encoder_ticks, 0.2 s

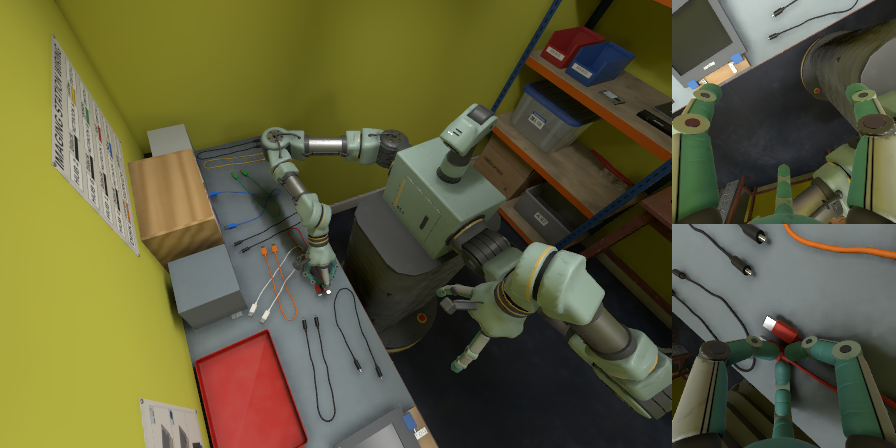R joints 89 33 -97 128 -125 62 7, 401 12 806, 13 53 -84, -20 -81 -55, 11, tips 0 -15 132, 10 4 132, -14 6 133. L joints 155 63 -104 114 -113 160 -101, 270 335 1126, 0 0 -100, 0 -100 0, 142, tips 0 82 147, 71 -41 147, -71 -41 147. Torso joints 221. Base. Camera 630 326 1714, -34 -45 -82, -86 50 9
3059,2426,940,3503,620,2757,2123,11,0,-15,132,10,4,132,-14,6,133,3811,2764,867,3347,760,3865,900,142,0,82,147,71,-41,147,-71,-41,147,221,0,0,2048

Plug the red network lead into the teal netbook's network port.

3053,2423,938,3500,618,2753,2123,0,0,-11,131,7,4,130,-8,4,130,3812,2764,866,3346,759,3866,899,142,0,82,147,71,-41,147,-71,-41,147,220,0,0,2048
